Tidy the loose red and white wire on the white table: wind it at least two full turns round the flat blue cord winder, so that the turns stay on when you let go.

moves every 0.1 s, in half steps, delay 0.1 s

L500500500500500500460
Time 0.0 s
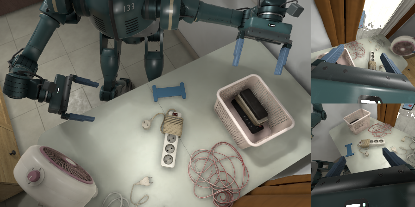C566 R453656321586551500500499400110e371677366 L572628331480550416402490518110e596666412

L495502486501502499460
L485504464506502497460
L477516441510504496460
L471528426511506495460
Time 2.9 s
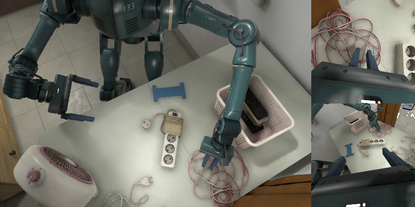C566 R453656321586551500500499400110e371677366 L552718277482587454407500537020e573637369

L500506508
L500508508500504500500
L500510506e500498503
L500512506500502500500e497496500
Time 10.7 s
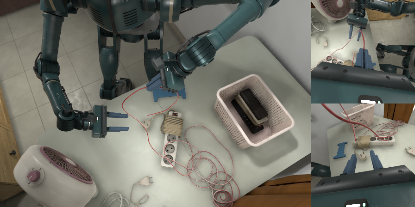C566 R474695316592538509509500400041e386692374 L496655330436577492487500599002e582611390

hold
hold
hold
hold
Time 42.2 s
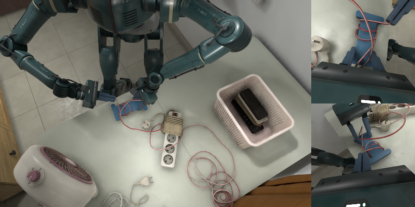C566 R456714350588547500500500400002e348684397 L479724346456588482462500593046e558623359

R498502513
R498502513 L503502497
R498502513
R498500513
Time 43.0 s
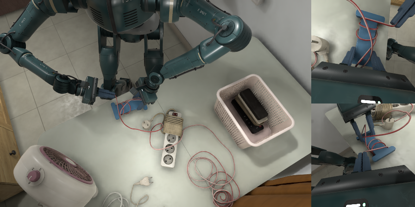C566 R455715354588547500500500400002e347683399 L479724347455588483464500593046e558623359

hold
hold
L500500497
hold
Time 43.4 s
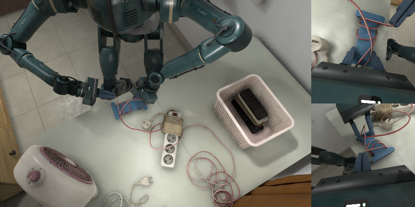C566 R455715353588547500500500400002e347684399 L479724347455588483463499593046e558623359

R500500500500500500524 L500500497500500500520
hold
L499500501
hold
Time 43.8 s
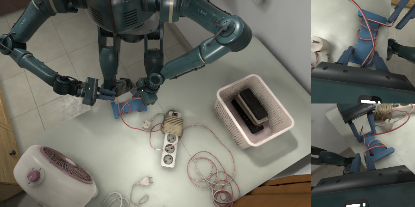C566 R455715353588547500500500400025e347684399 L479724346455588483463499593066e558623359

hold
hold
R492496500 L504492502
R476484501 L513472505
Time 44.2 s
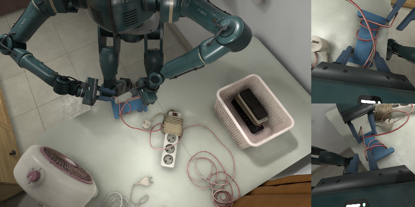C566 R455715353588547500500500400026e347684399 L479723347455588483463499593066e558623359

R459470500 L525448509e522448537
R448454500 L539426515e542438562
R441440499 L552416517500500497500e560442583
R442432500 L556414518e581470599
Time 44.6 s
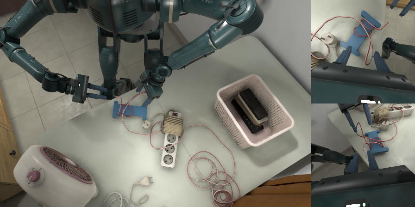C566 R444705353588547500500500400026e340676404 L487708349455588482463500593066e567610372

R452434499 L555422520e584498602
R467446501 L545440518
R480464500 L529464511
R490482498 L513484505
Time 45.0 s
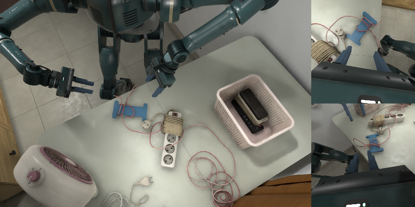C566 R436693353588548500500500400026e336669408 L497694352455588482463500593066e582611391

hold
hold
hold
hold
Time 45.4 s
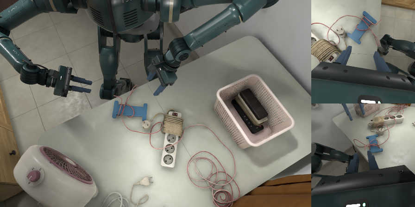C566 R435692353588548500500500400026e336669408 L497694353456588482463500593066e582611391

hold
hold
hold
hold
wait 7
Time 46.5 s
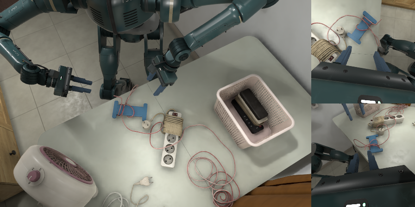C566 R435693353588548500500500400026e336669408 L497694353456588482463500593066e582611391

hold
hold
hold
hold
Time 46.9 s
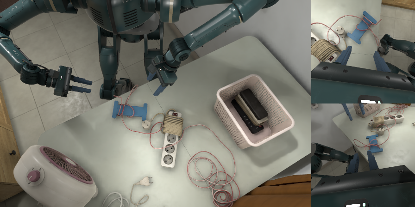C566 R435693353588548500500500400026e336669408 L497694353456588482463500593066e582611391

done
